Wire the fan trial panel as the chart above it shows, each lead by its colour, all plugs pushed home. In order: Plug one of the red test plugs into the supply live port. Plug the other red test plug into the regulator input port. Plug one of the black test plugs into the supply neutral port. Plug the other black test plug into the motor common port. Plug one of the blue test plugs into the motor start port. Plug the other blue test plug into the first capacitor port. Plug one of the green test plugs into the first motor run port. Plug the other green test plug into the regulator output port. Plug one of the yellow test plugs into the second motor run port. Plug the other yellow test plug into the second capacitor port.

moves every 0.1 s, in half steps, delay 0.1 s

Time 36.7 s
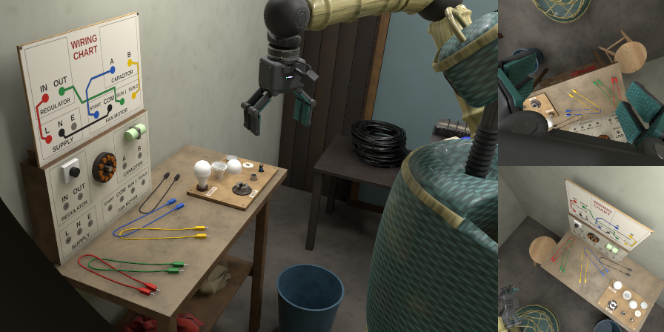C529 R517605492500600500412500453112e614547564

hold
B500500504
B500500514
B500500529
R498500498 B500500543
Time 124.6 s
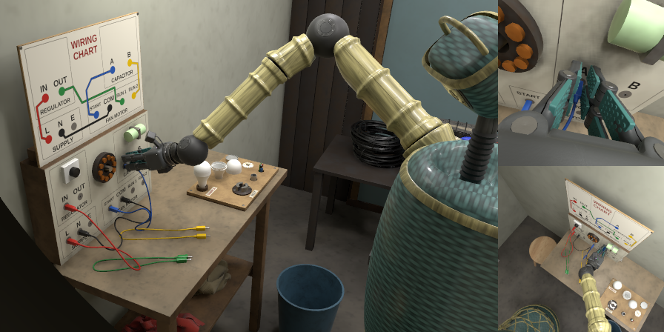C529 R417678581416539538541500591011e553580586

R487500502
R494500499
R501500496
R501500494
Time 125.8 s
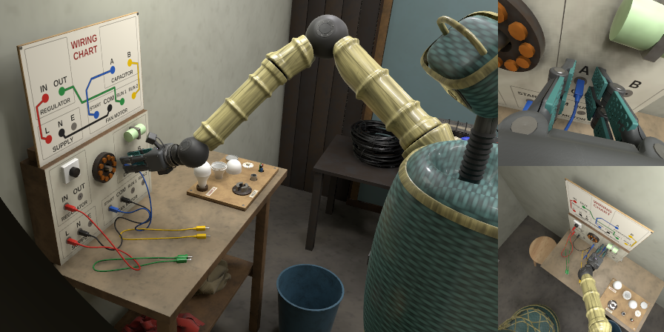C529 R417679581415537538541501591026e554581588

R540490481
R558484475500484498500e552474527
R567478470499460494500
R560478475500442490500
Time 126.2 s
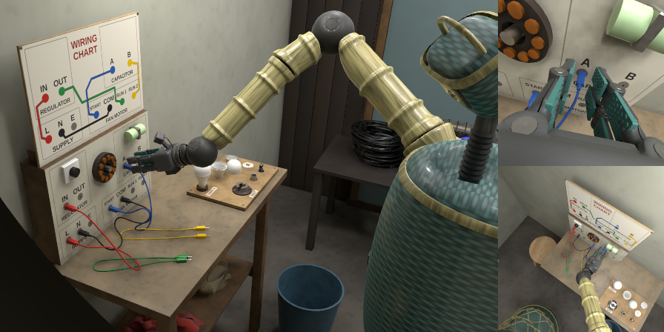C529 R424677577414538534537500593026e560578591

R543480480500430490500
R526484481502426488500
R522488484504426489500
R522496480505426487500
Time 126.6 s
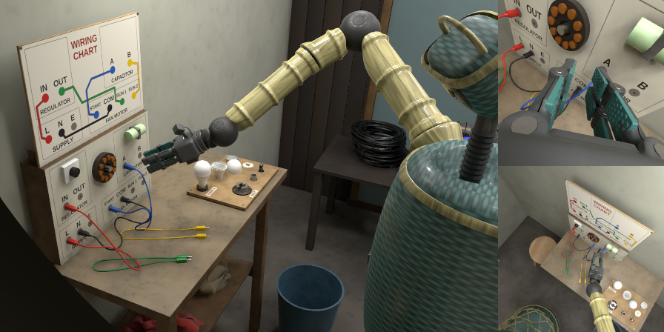C529 R434672572411544491489498599026e582582608

R521504476505426485500
R519510465507428485524e493576533
R519516455507428485500e468564516
R521524447509430485500e446544495
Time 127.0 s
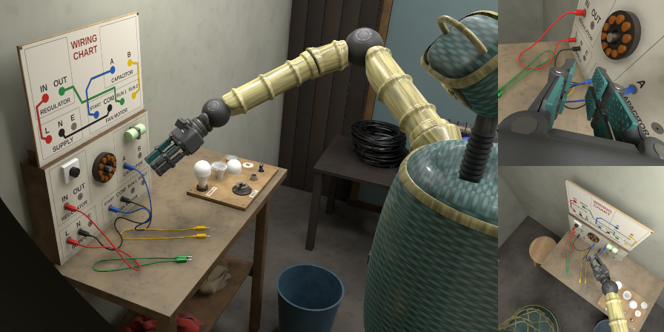C529 R439672566432554450439498580027e587597619

R522528441513430486500e429528478
R521534435515432485500e417520465
R522536431517432487500
R522540431518434489500
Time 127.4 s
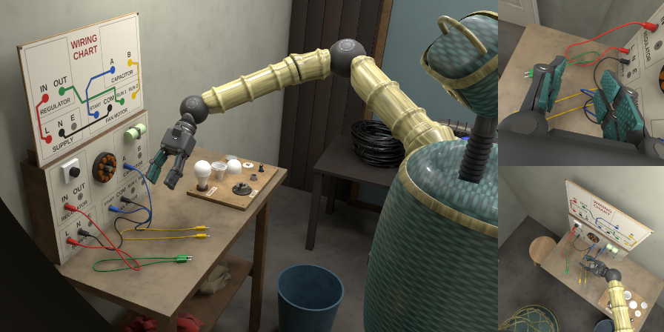C529 R444678554471566430408500539050e573603615

R521538433522434492500
R523538437523432496500e415502436
R524536442522430500500e423504438
R524534450522430502500e431498437
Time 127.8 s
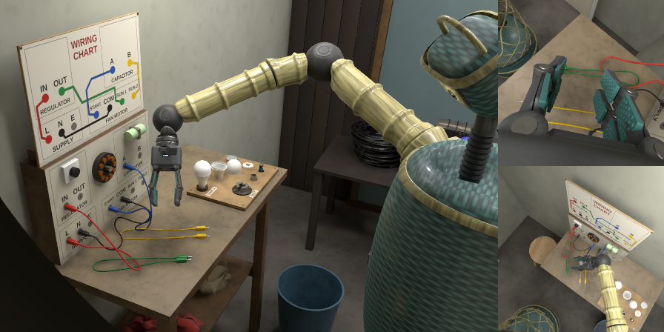C529 R449687540508577437401503490050e555604603

R523530456521430506500e441492439
R522530460518428510500e450494445
R522528470516428513500e462490454
R522526480513430517500e474488464
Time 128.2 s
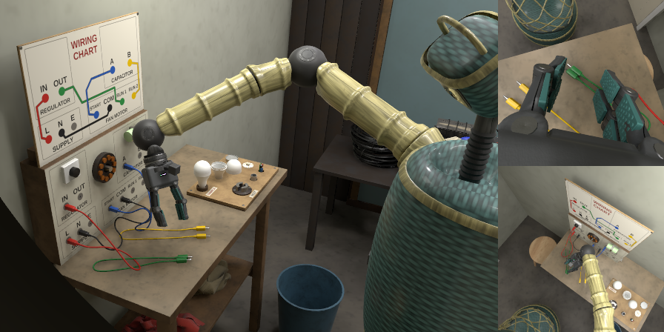C529 R454694530532586461419503441050e542603591

R519526485511430518500e485488475
R519528487508430520500e489490482
R516530491506430520500e496492491
R515536495504434519500
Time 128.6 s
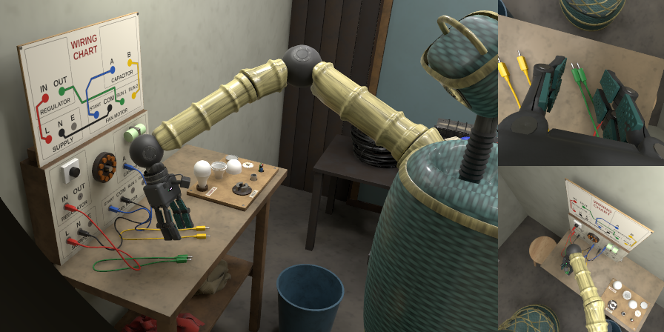C529 R458700527534593487460501408050e538601585

R513544498500438518500e502508509
R510546502499448514500e504518513
R507542504498464510500
R504528503499480506500
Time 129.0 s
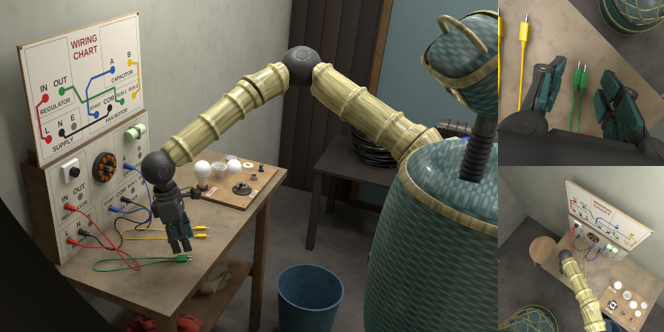C529 R461709526524597502506500400050e538602586

R502512500
hold
R500500500
hold
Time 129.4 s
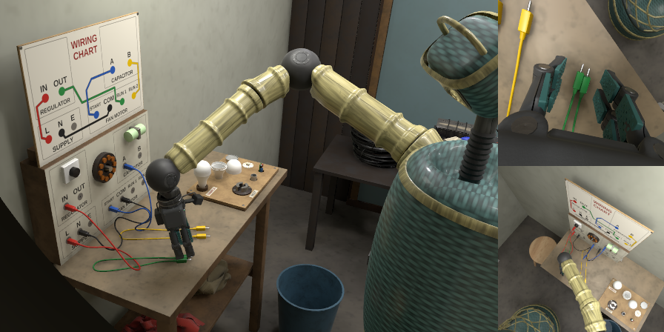C529 R462713527521598503515500401050e538604587

R512500502500500500467
R532502504
R547506507
R553514510e527496528
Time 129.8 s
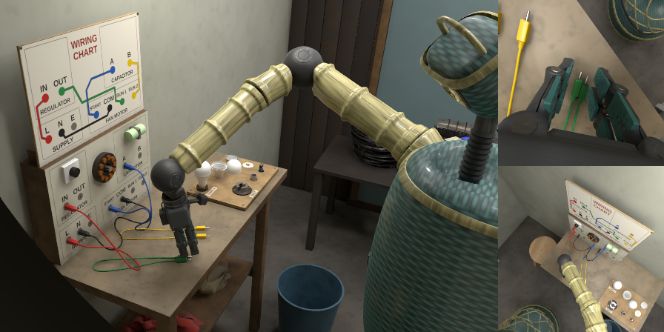C529 R466714527521598503515500401020e540603588

R543522509500498500500e520504524
R524528505e506508511
R504522501e496510501
R491510496e491510496
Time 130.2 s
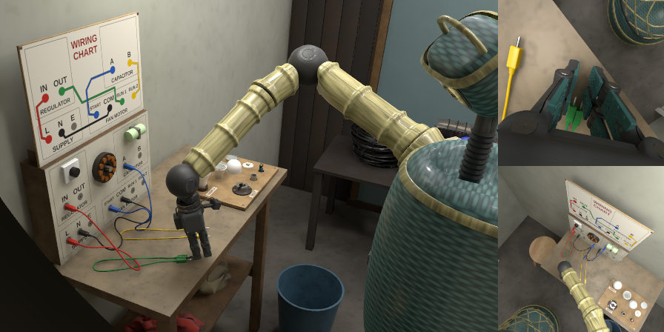C529 R474719529520598503516500401017e544603592

R480500496e487508491
R473500495e484508487
R467500493e483510484
R467500493e481510484
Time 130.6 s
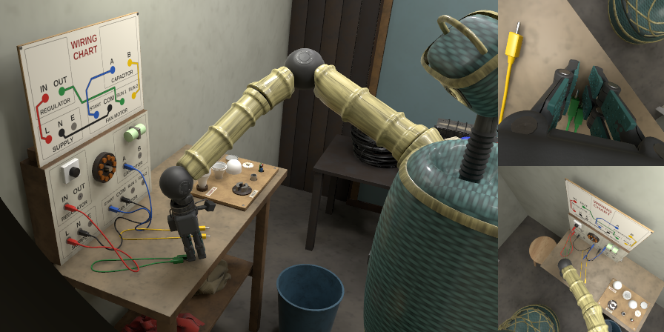C529 R469719528521598503516500401017e541605591

R470500496e484508487
R478500498e488506489
R486500497e493504493
Re496502497
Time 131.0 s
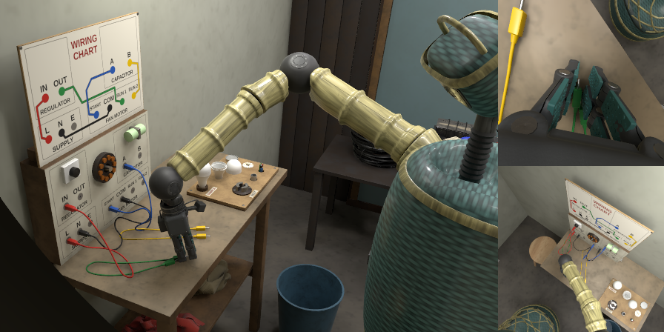C529 R463719527521598503516500401017e537607588

hold
hold
hold
R500500500500500500494
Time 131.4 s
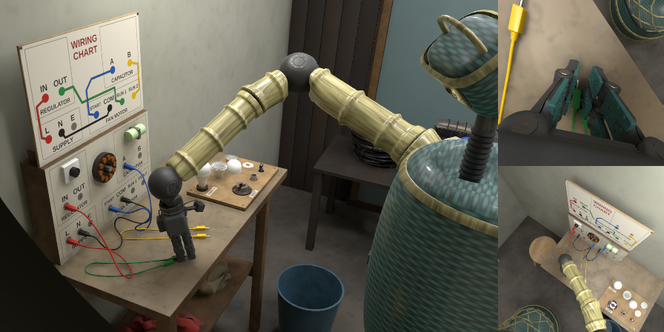C529 R463719527521598503516500401017e537607587

hold
hold
hold
hold
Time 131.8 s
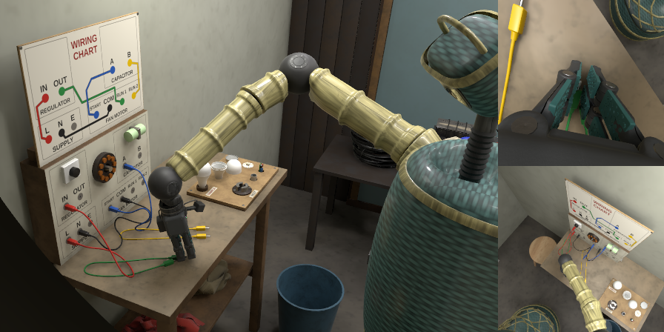C529 R463719527521598503516500401012e537607587

hold
R510498500
R520498502
R520500502
R516500501
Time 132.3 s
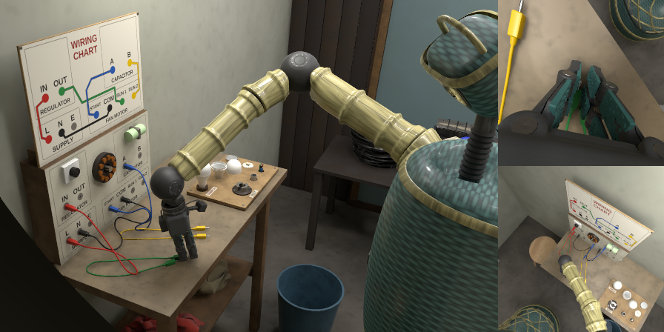C529 R465719528521598503516500401012e538606588

R508500502
R504498501500500500506
hold
hold
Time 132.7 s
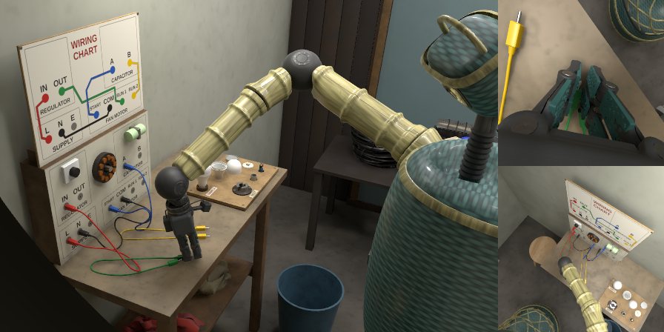C529 R467719528521598503516500401015e539605589

hold
R498500500
R490500498
R480500496
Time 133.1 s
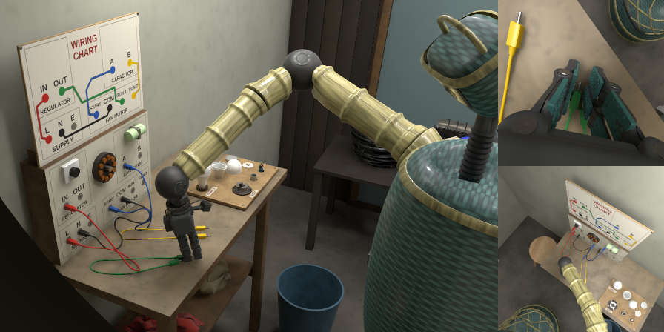C529 R467719528521598503516500401018e539605589

R478500496
R482500497
Re496508499
hold
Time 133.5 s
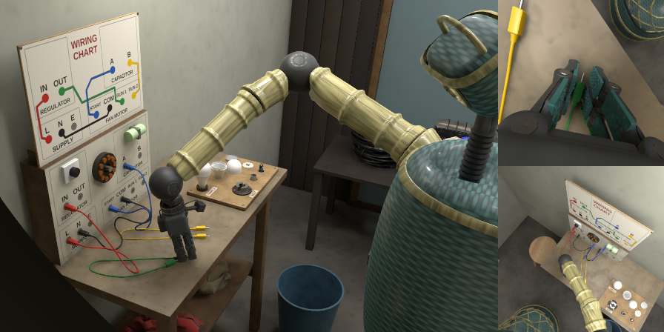C529 R463719527521598503516500401018e537606587

R500500500
hold
R500500500500500500493
R500500500
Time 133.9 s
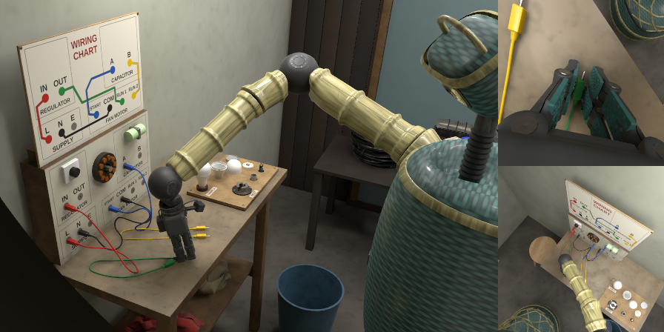C529 R463719527521598503516500401018e537607587

hold
hold
hold
hold
R499482494500516500500
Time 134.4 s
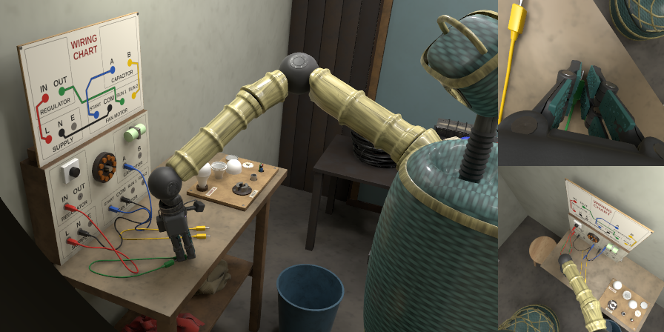C529 R463719527521598503516500401012e537607587

R498464487500532500500
R500464480502550500500e509476498
R503478472500566500500e507480497
R502488468500572500500e505478493
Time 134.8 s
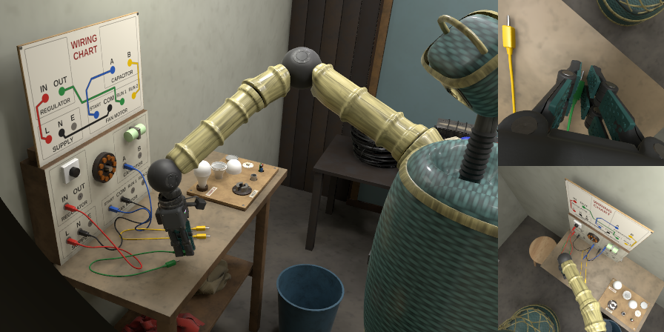C529 R463713524520598498486500401012e538603587

R500492467500572500500e506476491
R500494467500572500500e506476491
R500496469500572500500e504474489
R498500471500574500500e505470487
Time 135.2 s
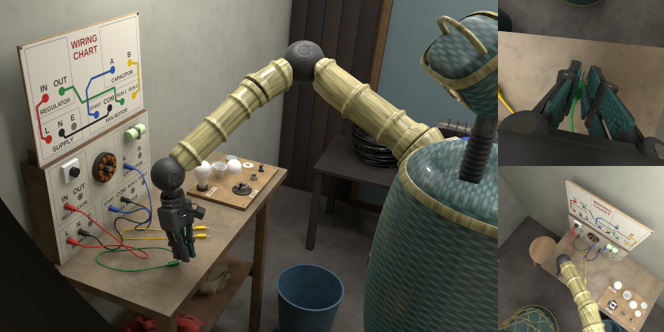C529 R463712517516598487436501423012e539598585

R496502471498574500500e503468482
R496504471500572502500e501462474
R495508475500572502500e500460467
R494512478500568500500e497464465
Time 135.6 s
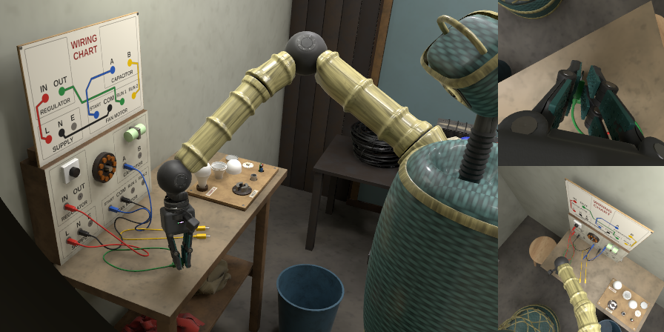C529 R462713510506598481405500469012e540591580

R493518482500562500500
R494526489500546500500
R497528493496530501500
R500516502475514503500e514526544
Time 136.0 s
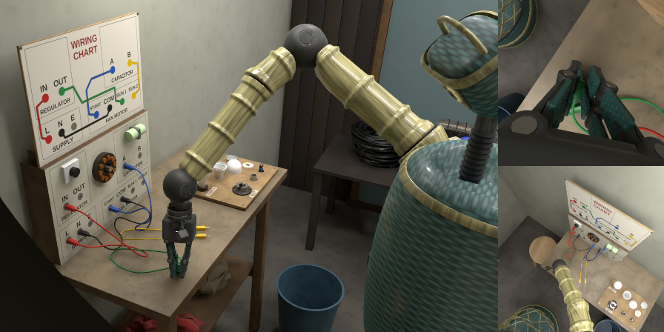C529 R460718507498598479400500509012e538584571

R502502509452504505500e539562603
R502494513439500508500e556600640
R502494511433500509500e563632645
R502498511431500509500e567654636
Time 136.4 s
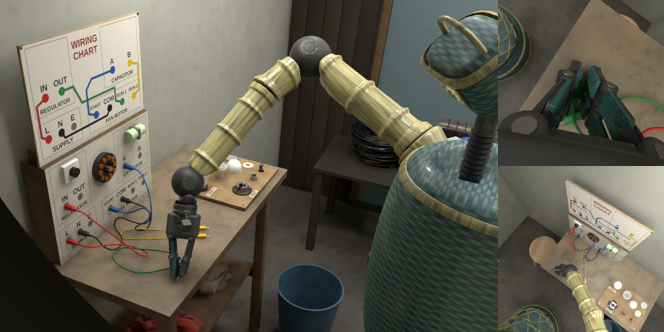C529 R461718508493584447401500513012e544596589

R501500515431500511500e565666615
R503502517433500511500e558658587
R503506515441500509500e546642558
R500506508460500506500
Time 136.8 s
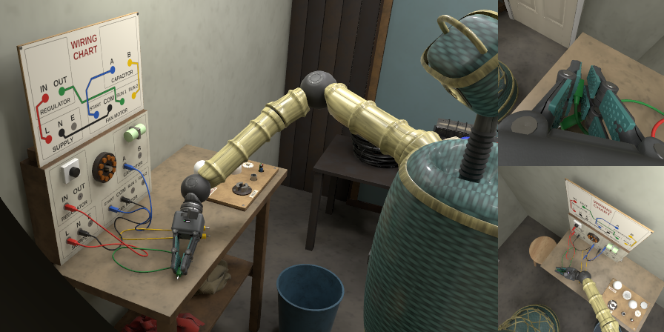C529 R461718511489548413401500513012e557627612

R499506504483500503507
hold
hold
hold
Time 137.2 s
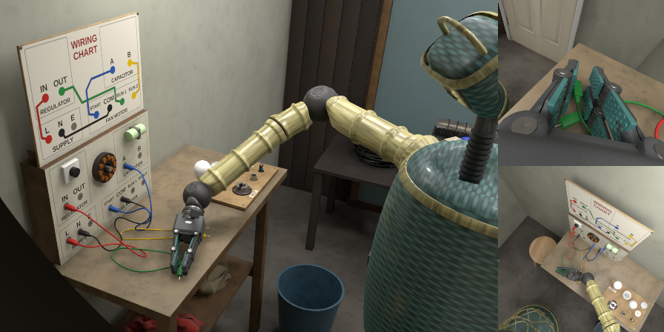C529 R461718512488537408401500514019e561640616

R504504501500500500491
R504504501502500500491
R502504498502498500490
R500504498500498500494
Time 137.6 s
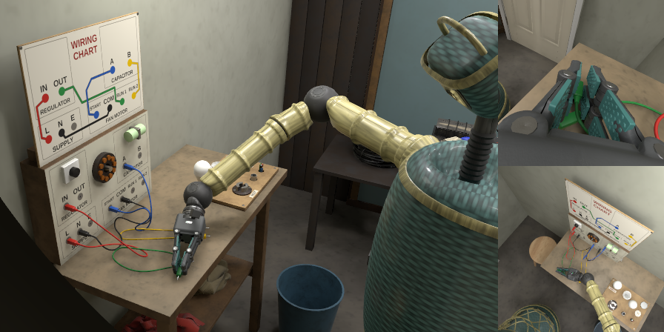C529 R461718512487537408401500514012e561640617

R500504498500500500494
R500504498502500500494
hold
hold
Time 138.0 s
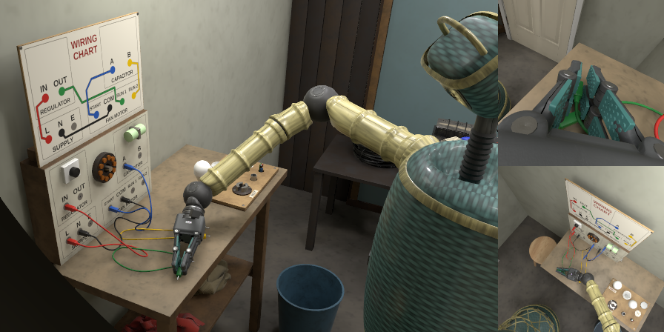C529 R461718512487538408401500514011e561640616

R503470515491506502500
R506436532483516503500
R507426558489532504500
R507438577497546504500
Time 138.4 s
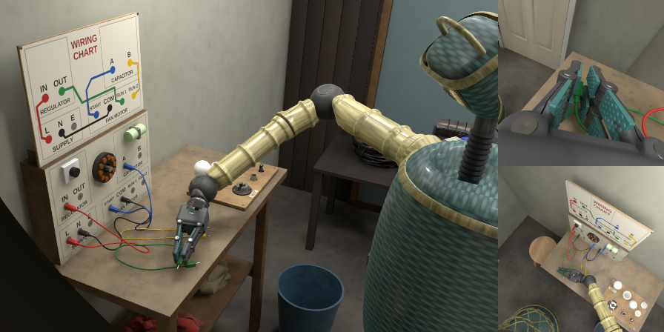C529 R461709517479531407403501523011e567640620

R505456587500554502500
R505470591502556500500
R504478593502558500500
R501484590502558500500
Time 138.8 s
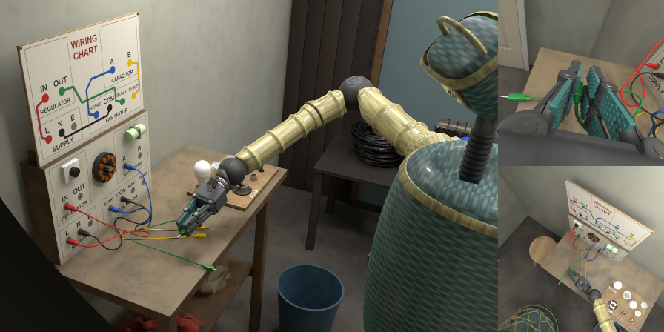C529 R462700537443531424420499560011e591636631

R495488587504558501500
R489492586502560500500
R480496582502560502500e547562511
R472500580502562502500
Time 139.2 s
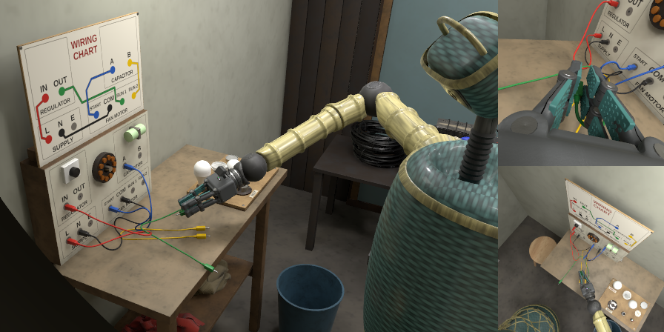C529 R461698556416533457454498589011e609641636

R457506573499562504500
R446512565497562505500
R434518556499562506500
R427522549499558506500
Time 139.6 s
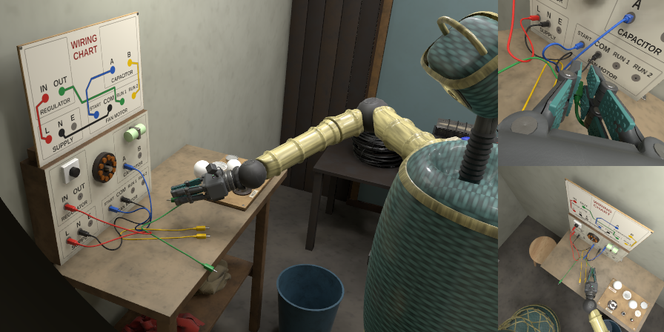C529 R452700572405531498498499600011e608655635

R422522542499552506500
R424520536501546506500
R436516526501536504500
R450510515502524502500
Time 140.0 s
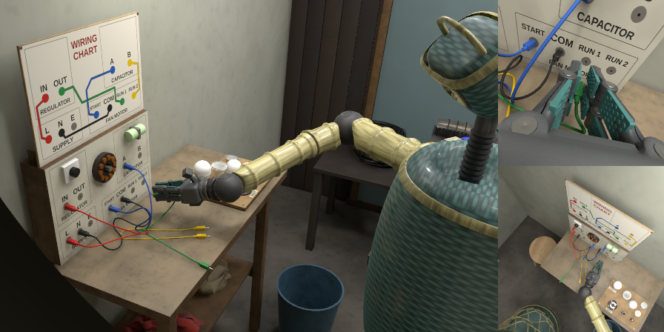C529 R436705582409527533534500594011e589666629

R471504502
hold
R497500495500500500500
hold
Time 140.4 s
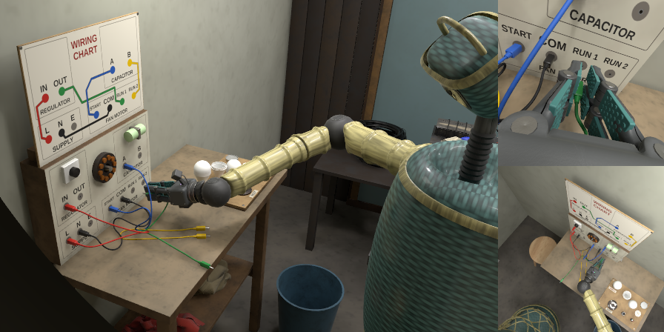C529 R431705584412527539541500591011e581668626

hold
hold
R502498502
hold
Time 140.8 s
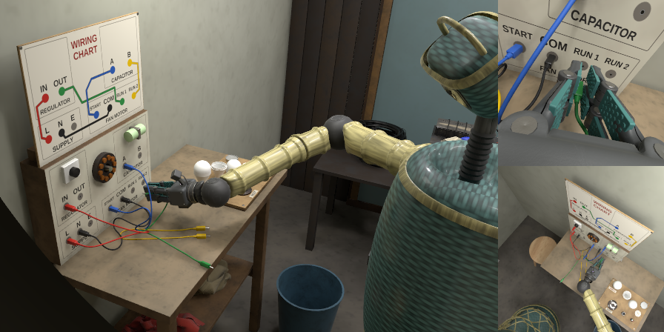C529 R431705583412527539541500591011e580668625

hold
R487498504
R474496509
R469496514
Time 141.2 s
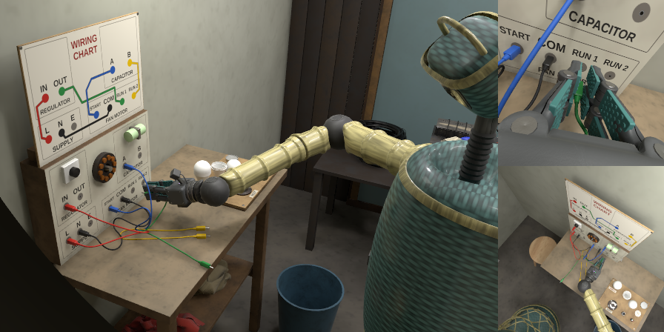C529 R429705584412527539541500591011e580668625

R471498513
R478500510
R483502505
R487502506
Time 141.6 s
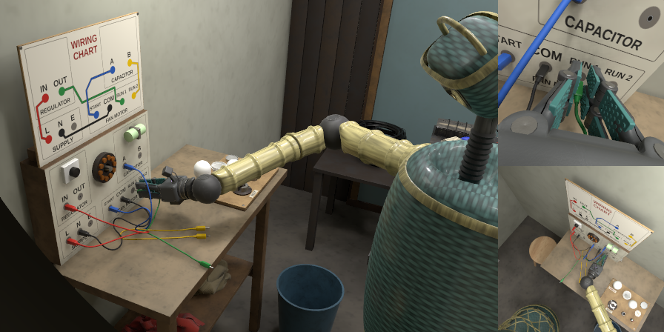C529 R424705587412527539541500591011e577667624

R489500504
R493500505
hold
R491500502
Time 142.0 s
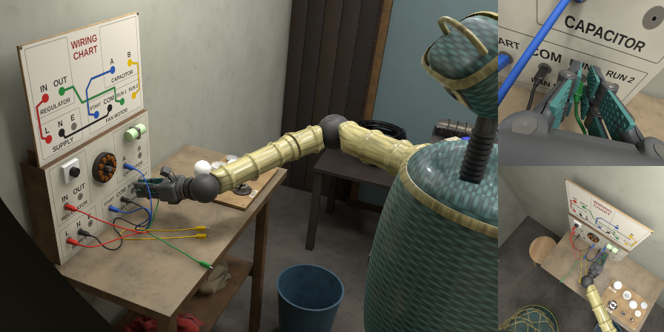C529 R423705587412527539541500591011e576667623

hold
R493500503
R500500500
R507500497
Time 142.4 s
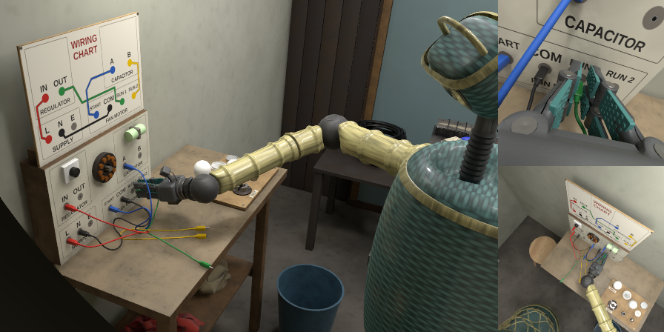C529 R423705587412527539541500591011e575667623

R509502496
R504504499
R495504503
R489502504
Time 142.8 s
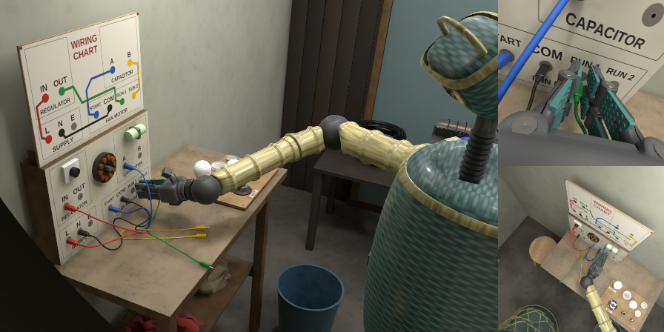C529 R423706587412527539541500591011e576668624

R489500506
R487498506
hold
hold
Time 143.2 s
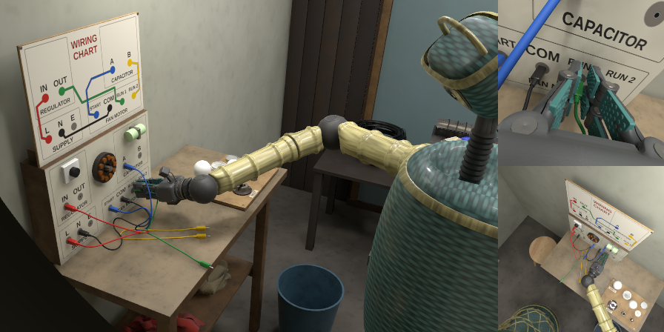C529 R421706588412527540541500591011e575667623

R496500497
hold
hold
R492500498
R487500502
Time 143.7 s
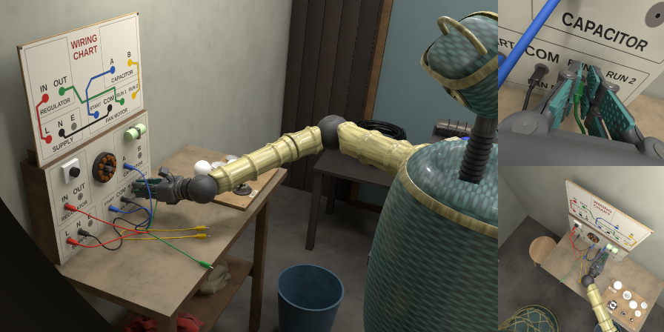C529 R421706588412527540541500591011e575667623

R481500504
R476500508
R476500506
hold
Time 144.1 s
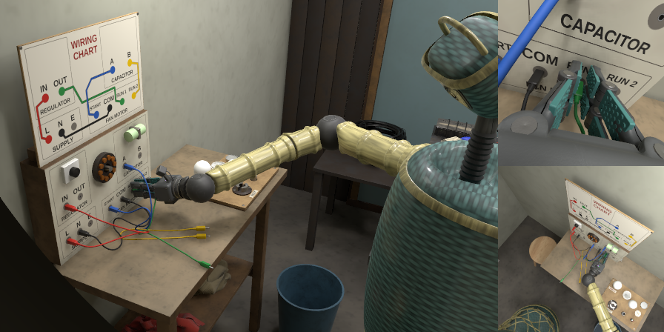C529 R419706589413528540541500591011e573667622

R485500505
R489500502
R494500499
R501500496
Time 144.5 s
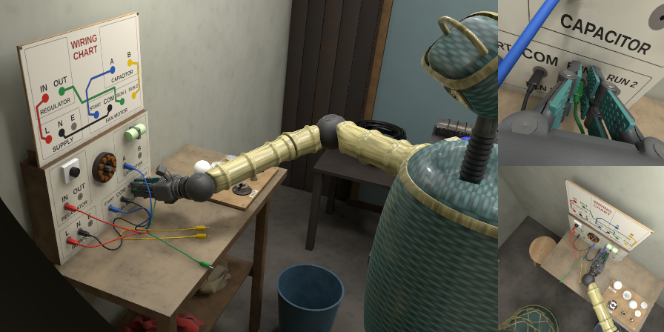C529 R419706589413528540541500591011e573667622

R503500496
hold
hold
R501500496500500500515
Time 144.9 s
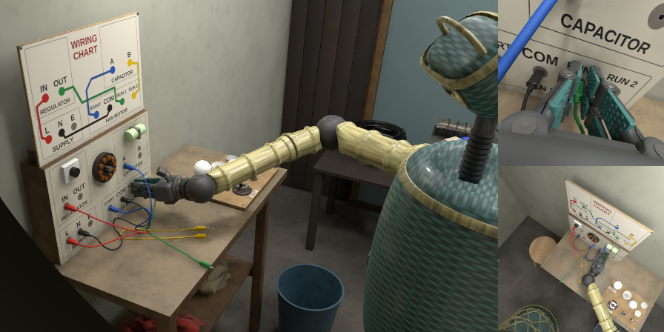C529 R420706589412527540541500591011e574667622

hold
hold
hold
hold
hold
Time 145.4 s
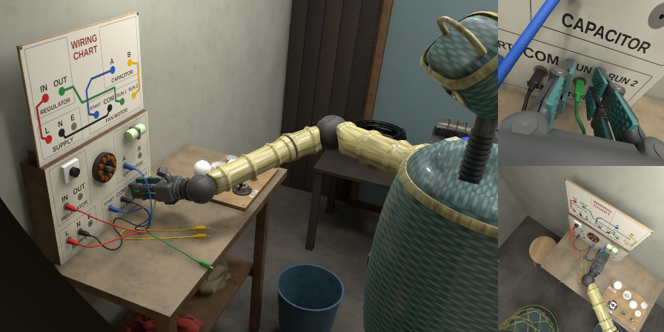C529 R420706589412527540541500591026e574667622

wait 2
R528496491
R559490481500496498500e545498521
R582478469501482494500
R589472461504466491500
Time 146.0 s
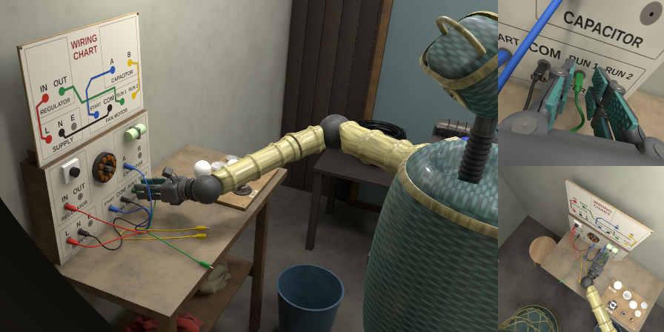C529 R426705587412527539540500592026e579667625

R576468454507452485500
R556466452508440481500
R541468455510436482500e559408522
R534470460509440484500
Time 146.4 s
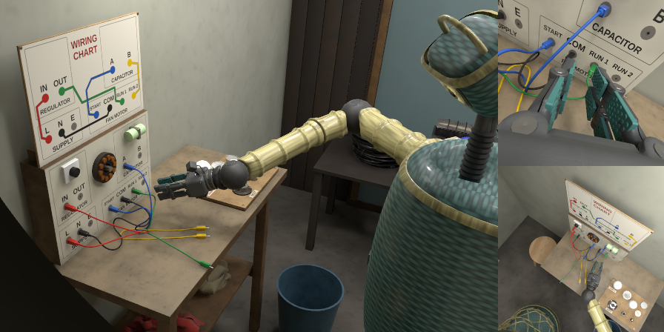C529 R442699577407535510508493599026e596653633

R525476468509452487500e524422505
R515482476505464493500e512448500
R512492480503472495500e497440493
R510490482503476495500e492422490
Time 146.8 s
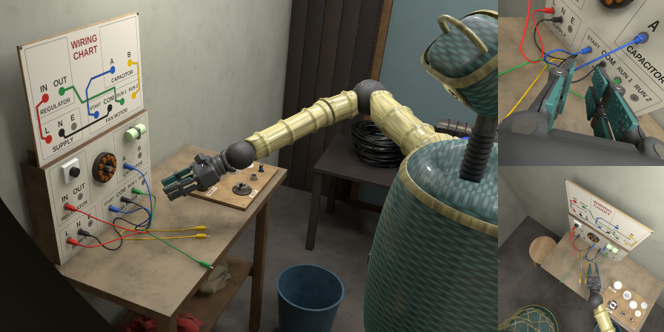C529 R448694570412543479471487595026e602638634

R511492478503476495500e481406482
R509492477503476495524e467382469
R508494481501478494500
R507492483501478496500
